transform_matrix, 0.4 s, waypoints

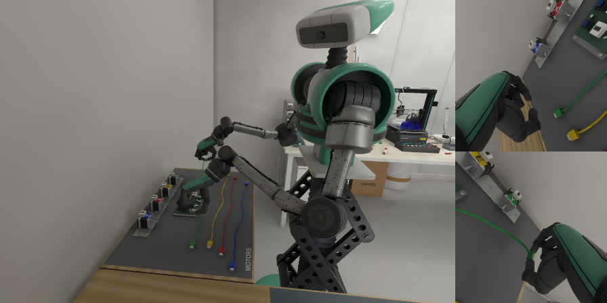R 479 -248 96, -1 -29 -96, 100 1 -1, 5, tips 18 33 106, 18 60 108, 6 45 64, -10 42 57, -22 41 52. L 440 218 95, 1 45 -89, -100 2 0, 6, tips 18 -31 107, 18 -62 108, 7 -43 73, -10 -40 66, -22 -39 59. Base. Camera 269 892 562, 9 -94 -34, -99 -10 2
right matrix: -0.010 1.000 -0.009 0.479 0.957 0.007 -0.290 -0.248 -0.290 -0.011 -0.957 0.096; gripper: 0.005; thumb: 0.018 0.033 0.106; index: 0.018 0.060 0.108; middle: 0.006 0.045 0.064; ring: -0.010 0.042 0.057; little: -0.022 0.041 0.052
left matrix: -0.018 -1.000 0.014 0.440 -0.890 0.022 0.455 0.218 -0.455 -0.004 -0.890 0.095; gripper: 0.006; thumb: 0.018 -0.031 0.107; index: 0.018 -0.062 0.108; middle: 0.007 -0.043 0.073; ring: -0.010 -0.040 0.066; little: -0.022 -0.039 0.059
base: 0.000 0.000 0.000

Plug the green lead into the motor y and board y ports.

right matrix: -0.009 1.000 -0.009 0.479 0.957 0.006 -0.290 -0.248 -0.290 -0.011 -0.957 0.095; gripper: 0.000; thumb: 0.018 0.036 0.104; index: 0.019 0.056 0.106; ring: -0.011 0.042 0.057; little: -0.021 0.041 0.052
left matrix: -0.031 -0.999 0.036 0.434 -0.729 0.048 0.683 0.239 -0.684 -0.005 -0.729 0.077; gripper: 0.011; thumb: 0.018 -0.029 0.107; index: 0.017 -0.066 0.107; middle: 0.007 -0.043 0.075; little: -0.021 -0.039 0.060
